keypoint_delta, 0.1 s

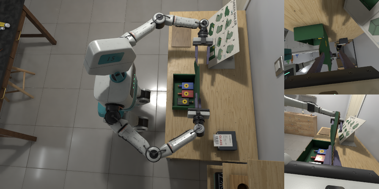R 196 1442 460, 7 34 94, 100 0 -7, 2. L 243 1436 691, -7 32 -95, 100 1 -7, 61. Base. Camera 1606, -11 94 31, 99 11 0

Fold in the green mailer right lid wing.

R500500499508500501499500500 L466500486504500500495500502 B500500500
